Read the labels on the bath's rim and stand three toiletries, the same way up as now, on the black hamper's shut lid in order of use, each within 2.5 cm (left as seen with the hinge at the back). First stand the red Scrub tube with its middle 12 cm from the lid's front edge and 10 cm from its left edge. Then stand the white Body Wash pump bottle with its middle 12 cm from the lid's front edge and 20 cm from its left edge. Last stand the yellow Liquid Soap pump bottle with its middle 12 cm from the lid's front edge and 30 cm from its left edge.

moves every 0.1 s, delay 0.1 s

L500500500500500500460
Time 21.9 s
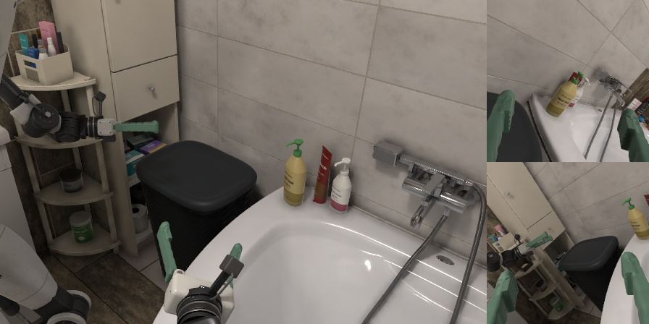C531 R487632400492507599593538505124e439587281 L441651548598507520521459411124e324580521

L507499499500500502460
L517497498501499504460
L531495498502498507460
L543493497502498510460
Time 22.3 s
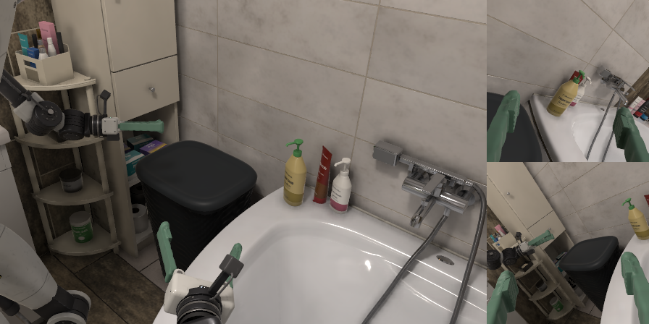C531 R487632400492507599593537505124e439587281 L448650548597512522525462411099e325580524

L550491496502498511500
L553490496502498512500
L553490496502498513500
L553489496501499513500
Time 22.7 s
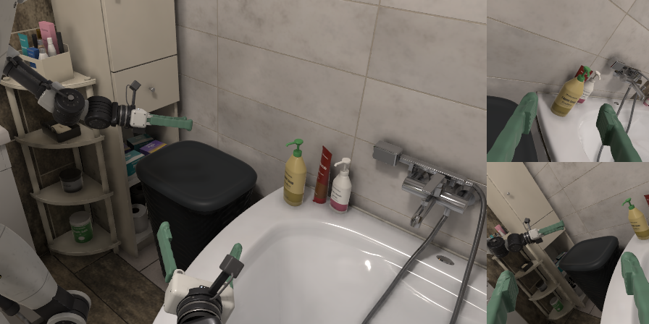C531 R487632400492507599593538505124e439587281 L470646546593527526534469411073e335583532

L553489496501499513500
L553488497501499513500
L553488497501499513500
L552487498501500513500
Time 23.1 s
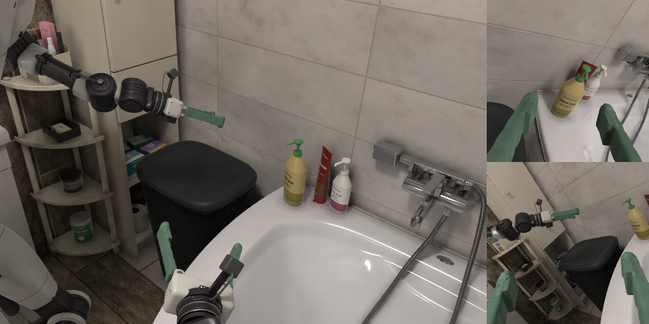C531 R487632400492507599593538505124e439587281 L493641545586543528540478411073e353590539

L552486498500501514500
L552484499500501514500e559509511
L550484500500501513500e560512501
L547484500499501512500e562512495
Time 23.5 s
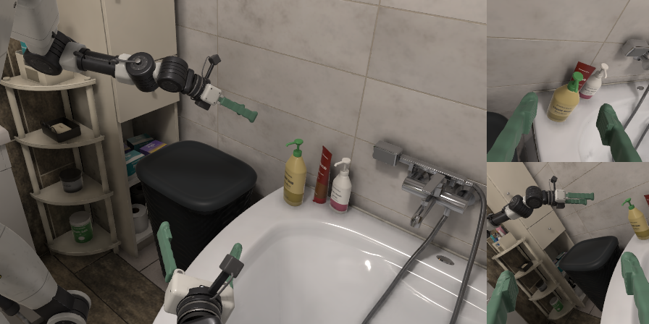C531 R487632400492507599593538505124e439587281 L515635544576558528543486411073e378594543

L546483501499501512500e566517480
L546482502499501512500e571523461
L545482501499502512500e577519450
L544482501499503512500e578505456
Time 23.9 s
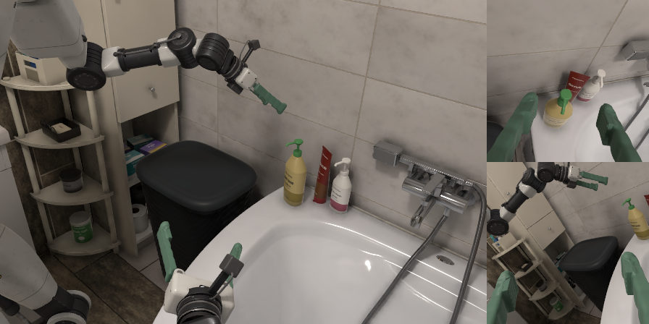C531 R487632400492507599593538505124e439587281 L535627546566570526543493410073e407602530

L543482501499503511500e576489470
L542480503499503511500
L541478504498503511500
L539477505498503510500
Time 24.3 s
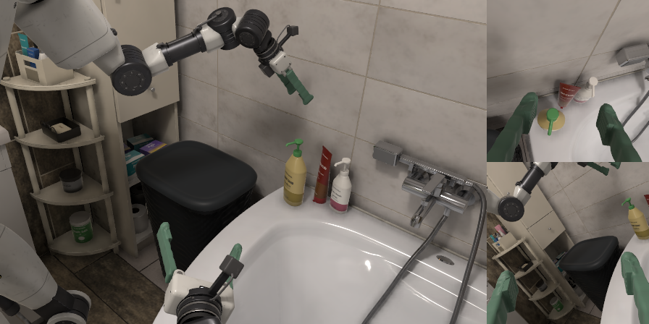C531 R487632400492507599593538505124e439587281 L551620547557579522540497408073e431597522

L534479505499502509500
L525483504499502507500
L517487504499501504500
L508494502500501502500
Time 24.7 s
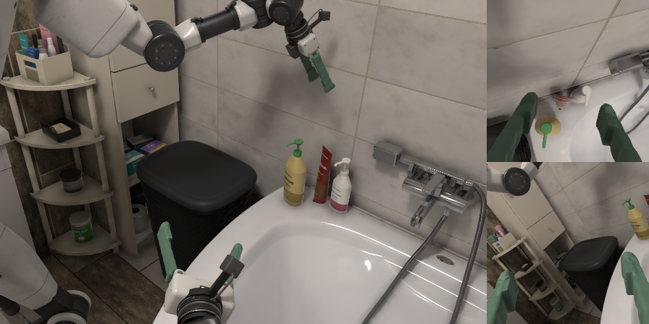C531 R487632400492507599593538505124e439587281 L564612549547586518537500407073e455578521

L503497501
hold
hold
hold
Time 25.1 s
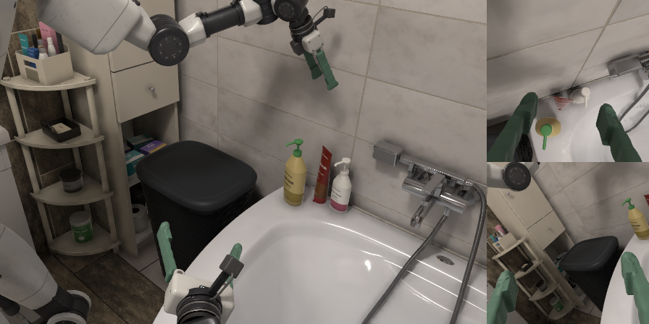C531 R487632400492507599593538505124e439587281 L565611549547587518536500407073e456577521

hold
Le500494508
Le501489513
L500500501e501487515
Le501487514
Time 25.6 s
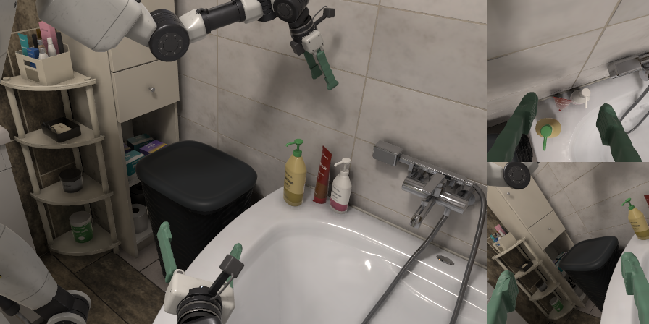C531 R487632400492507599593538505124e439587281 L565611549547586519537501407073e455573526

Le501486514
Le501485514
Le501485513
Le501485513
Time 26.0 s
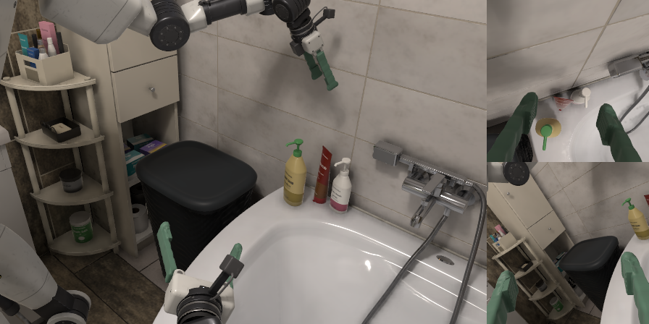C531 R487632400492507599593538505124e439587281 L565611549547586519537501407073e456569530

L500500500e501484513
Le501484513
Le501484512
Le501484511
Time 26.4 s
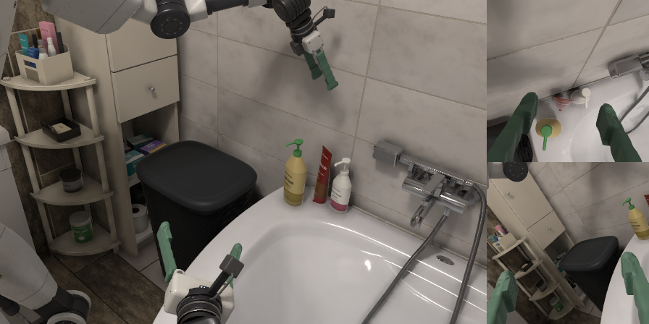C531 R487632400492507599593538505124e439587281 L565611549547586519537501407073e456563536

Le501483511
Le501483511
Le501484509
Le501483508
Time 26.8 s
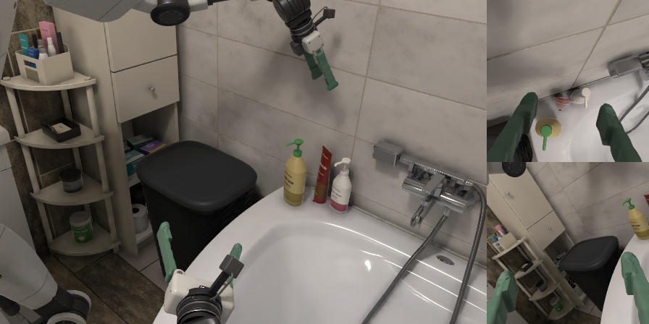C531 R487632400492507599593538505124e439587281 L565611549547586519537500407073e456554542

Le501483508
Le501483508
Le501484507
Le501483506
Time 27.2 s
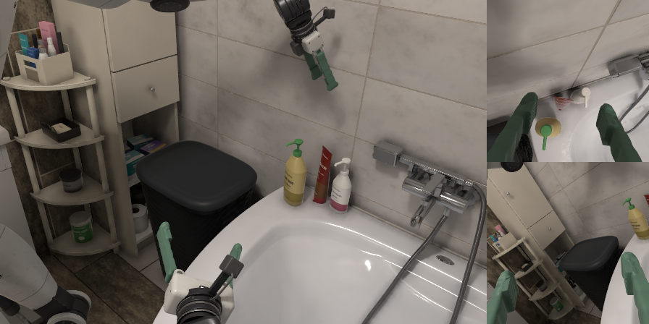C531 R487632400492507599593538505124e439587281 L565611549547586519537500407073e456549544

Le502483505
hold
hold
hold
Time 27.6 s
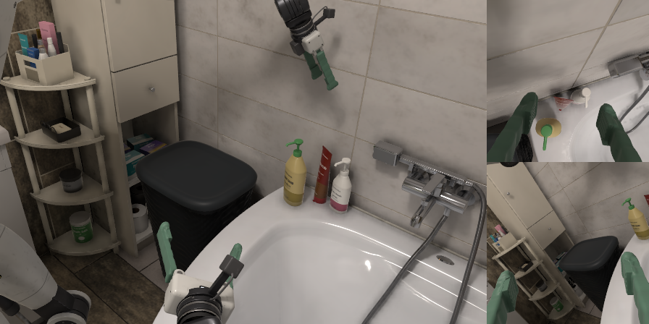C531 R487632400492507599593538505124e439587281 L565611549547587519537500407073e456543546

hold
R500502500 L500503500
R499507500e501505498 L499509500e501504502
R498514500500500501500e502511497 L499516500500500501500e502512503
R498519500e502518495 L499521500e502521504
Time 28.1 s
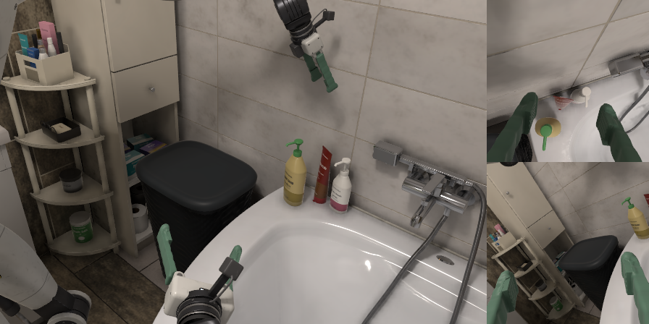C531 R486636400492507599592538505124e440589280 L565615549546587518537500407073e457545547

R500521500e503521496 L500523500e501525505
R499526500e503523498 L499527500e501527505
R500525500e503522498 L500524500e501526504
R501521500e502521497 L500521500e501524504
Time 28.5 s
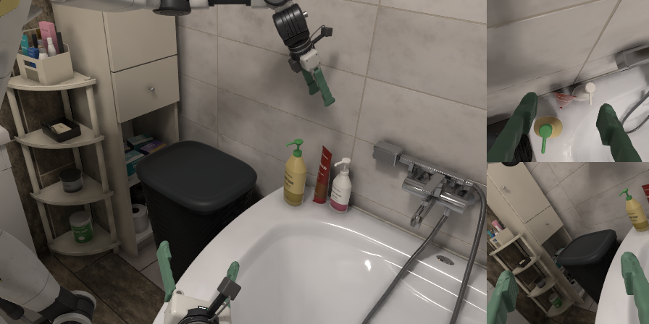C531 R486645400492507599592539505124e440596279 L565625549546587519537501407073e457554548

R501519500e502521497 L500519500e501523503
R500520500e501521498 L500519500e501523503
R500521500e502520498 L501520500e501522502
R501519500e502520498 L501519501e501521502
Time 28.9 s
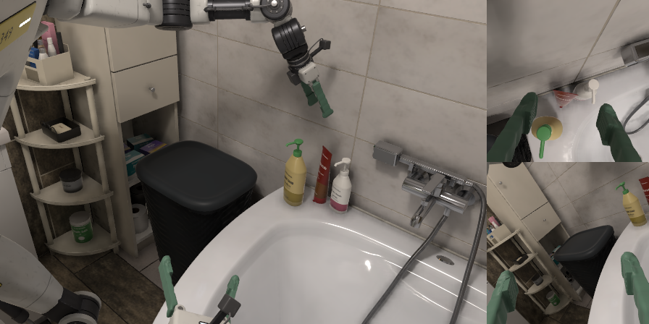C531 R486655400492507599592538505124e442607278 L565635549546587518536500407073e458566550

R501520500e501520498 L500519501e501522502
R500521500e501520499 L500520500e501522502
R500519500e501519498 L500519500e501521502
R501519500e501519498 L501518500e501521502
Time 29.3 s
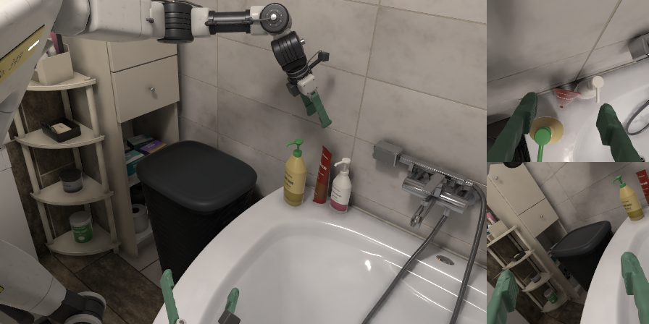C531 R486663400492507599592538505124e442616278 L565643549546587518537501407073e458576551

R501521500e502520499 L501520500e501522502
R500521500e502520499 L501522499e501522502
R500520500e501520499 L500521500e500522502
R500520500e501519499 L500519500e500522502
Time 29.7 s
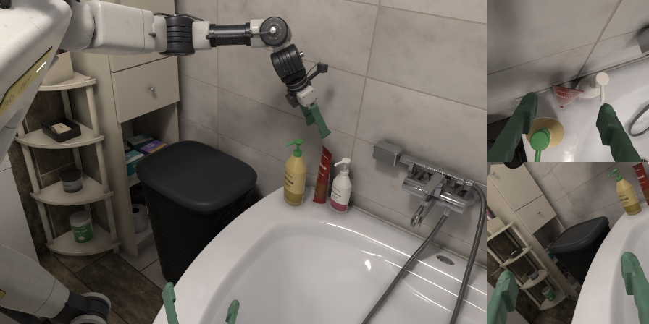C531 R487671400492507599592538505124e443622277 L565651549546587518537500407073e458583551

R501520500e502519499 L500519500e500521502
R501518500e502519498 L501517500e500520503
R501514500500500499500e501517496 L501513500500500499500e501519503
R501508500e501510497 L500506500e500512502
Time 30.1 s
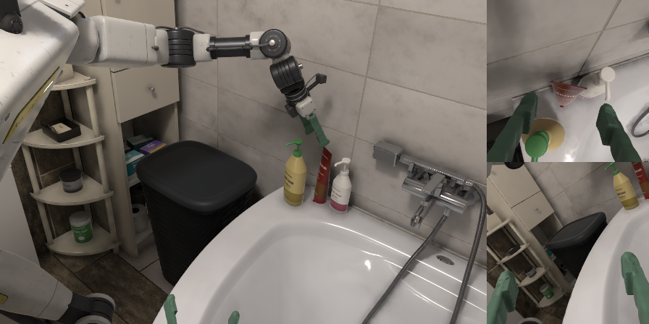C531 R487679400492507599592538505124e444630277 L565658549546587518536500407073e459592552

hold
R500500500 L501499500
hold
L500502500
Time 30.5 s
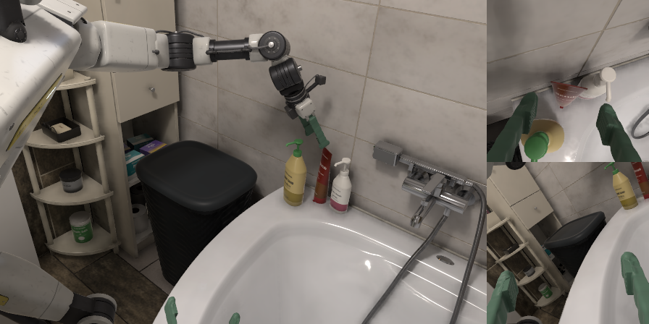C531 R487680400492507599593537505124e444633276 L565659549547586518537500407073e458595553

hold
L501504501
L506511502
L510521504
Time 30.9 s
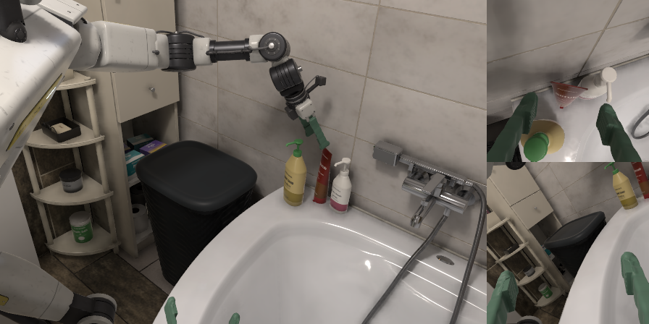C531 R487680400492507599593537505124e444633276 L566661549547587518537500407073e459595552

L515529506
L516532507
L515528506500499500500
L512522505
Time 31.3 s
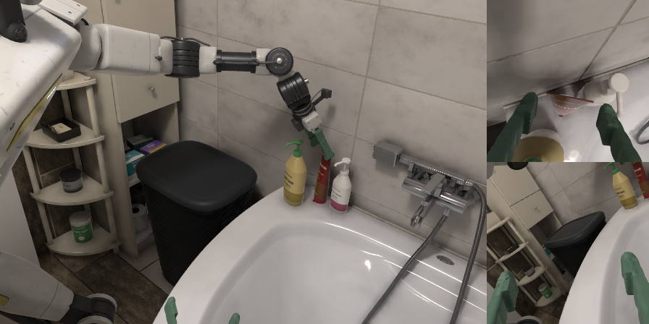C531 R487680400492507599593537505124e444633276 L572672552546587518537500407073e462598548

L509516503
L505511503
hold
hold
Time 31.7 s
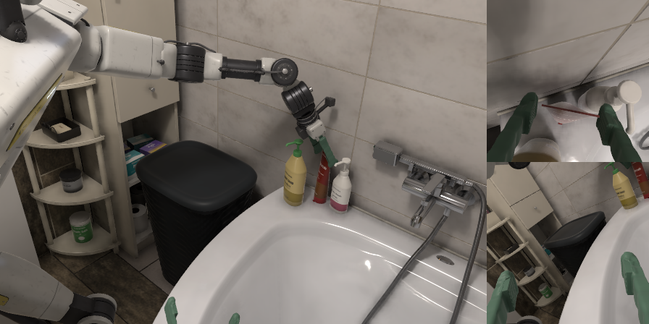C531 R487680400492507599593537505124e444633276 L575678553546587518537500407073e466600544

hold
hold
L500501500500500500460
L500501500500500500460
L500500500500500500460
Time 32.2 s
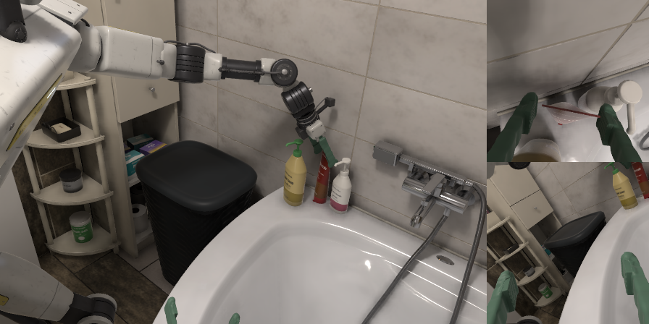C531 R487680400492507599593537505124e444633276 L575678553546587519537500407073e465600544

L500500500500500500460
L500500500500500500460
L500500500500500500490
L500497500500500500490
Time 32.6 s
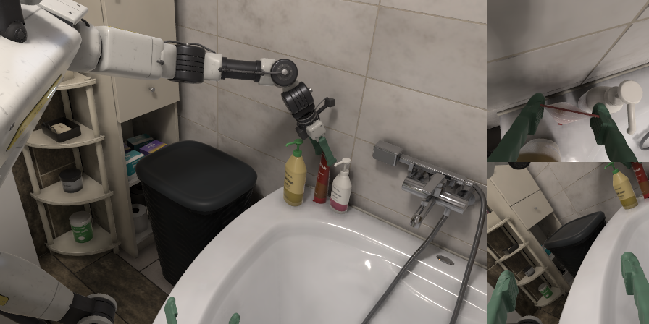C531 R487680400492507599593537505124e444633276 L575678553546587519537500407056e465600544

L500490500500500500490
L501482500
L500477500
L500477499
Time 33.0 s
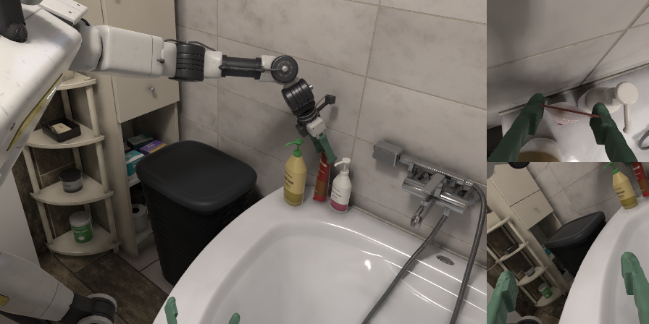C531 R487680400492507599593537505124e444633276 L575673553546587519537500407056e465597545

L500482500
L500488500
hold
hold
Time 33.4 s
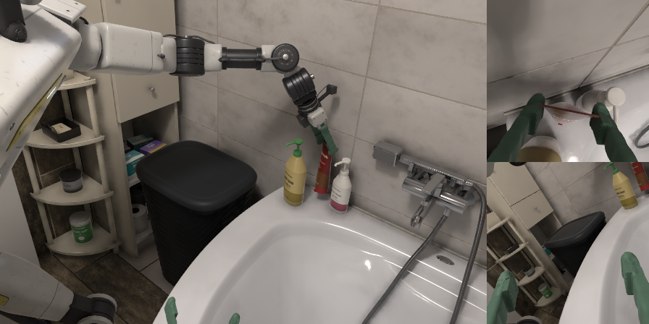C531 R487680400492507599593537505124e444633276 L575667553546587519537500407056e466595546

hold
L496495491
L491490480500501500500
L485486468501503499500
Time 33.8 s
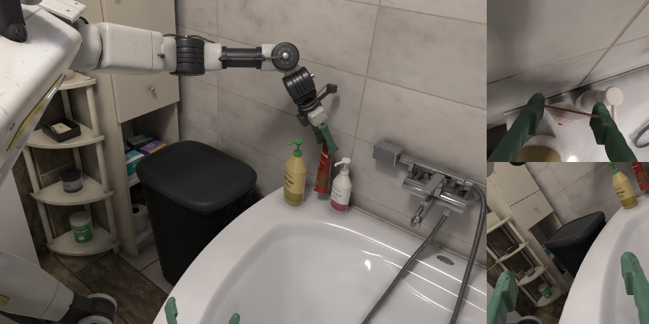C531 R487680400492507599593537505124e444633276 L575666552546587518537500407056e465595546

L480486459500504499500
L473489456500506498500
L467493459500507498500
L457498470501506498500
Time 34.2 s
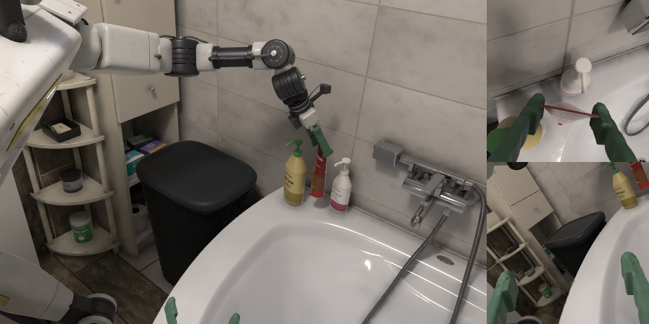C531 R487680400492507599593537505124e444633276 L564660534550585516531500405056e458599552

L450500484500505498500
L447501501500502498500
L447502514500498499500
L448502522500496500500
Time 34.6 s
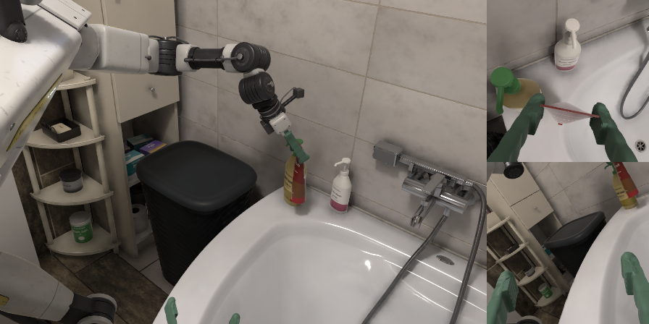C531 R487680400492507599593537505124e444633276 L547660528554583515526500403056e446600560

L450501526500495500500
L451501529500494500500
L452501531500493501500
L452500532500492501500
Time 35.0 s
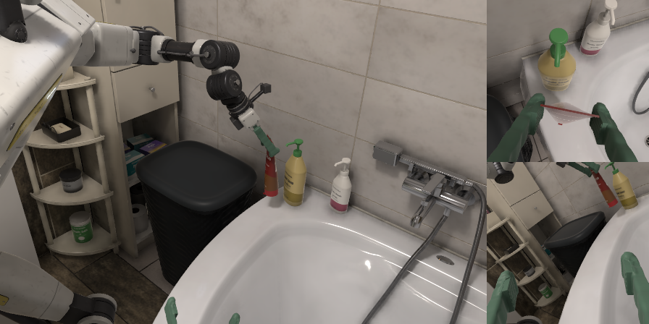C531 R487680400492507599593537505124e444633276 L525661539554582518533500406056e427595571

L453500533500492501500
L454500533500492501500
L454499533500491501500
L454499534500490501500
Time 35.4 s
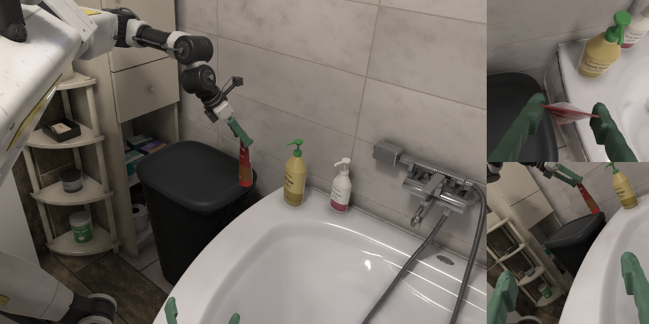C531 R487680400492507599593537505124e444633276 L503661554550583525545500411056e405578579

L454499534500490501500
L454499534500490501500
L454499534499489501500e468456496
L455499534499488501500
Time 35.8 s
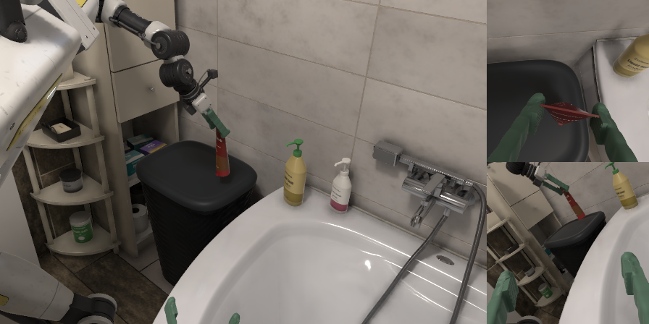C531 R487680400492507599593537505124e444633276 L483661568545583532558500419056e390558579

L455499534499488501500
L454499534500488502500
L454499534500487502500
L453501534499486502500
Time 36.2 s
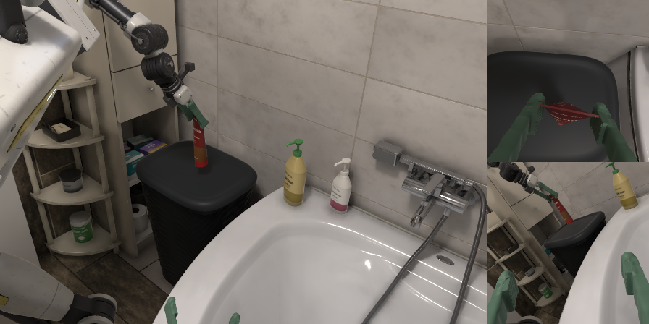C531 R487680400492507599593537505124e444633276 L464661583537585538572500430056e381543575

L454503533499486502500
L457506531499487502500
L461510528499488501500e490493496
L472516520499491501500
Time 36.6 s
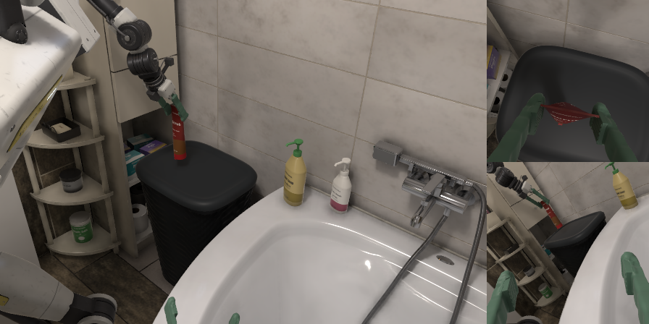C531 R487680400492507599593537505124e444633276 L445663596527586543584500446056e375536571

L484520512500495501500
L493520504500498501500
L498514500500499500500
hold
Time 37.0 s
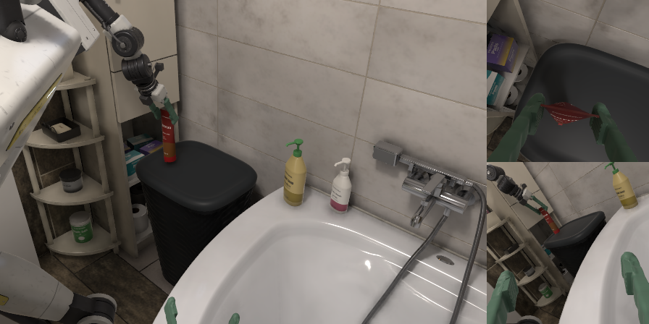C531 R487680400492507599593537505124e444633276 L439670601524587544587501451056e377539573

L500501499
L500499500
hold
L500500500500500500534
hold
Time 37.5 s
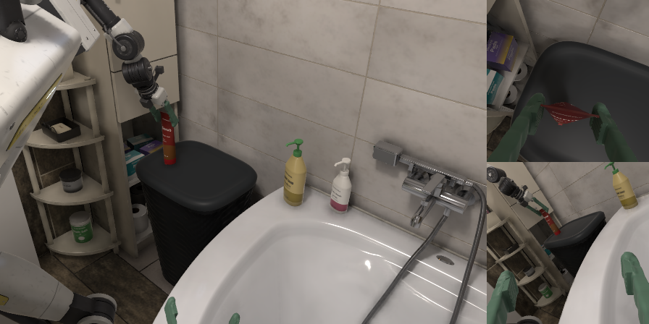C531 R487680400492507599593537505124e444633276 L439672601524587544588500452056e377541573

hold
hold
hold
hold
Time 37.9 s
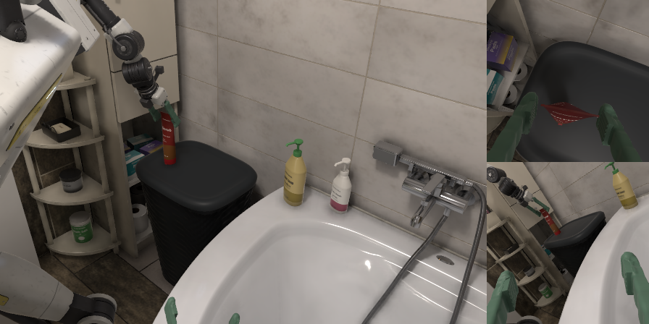C531 R487680400492507599593537505124e444633276 L439672601524587544588500452080e377541573

L499500498
L495499490
L492499480
L493503468500502499500
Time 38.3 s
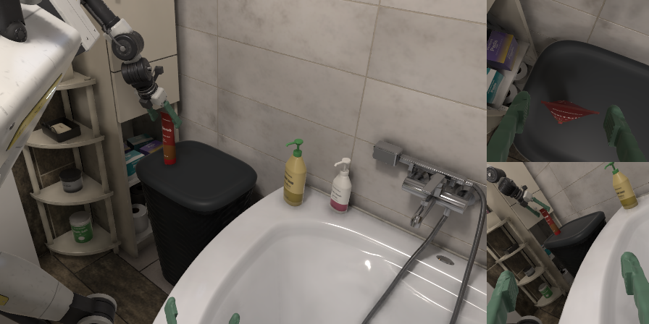C531 R487680400492507599593537505124e444633276 L438672598524587544588501452090e377539573

L499508460501503499500
L514515460502504499500
L531520465502506499500
L542522471502507499500
